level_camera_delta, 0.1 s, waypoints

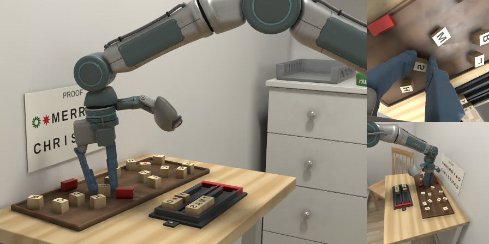R -154 368 1116, 10 99 2, 97 -10 21, 24. Camera 394, 0 20 98, 100 -1 0

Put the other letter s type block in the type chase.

R500500499500500500491
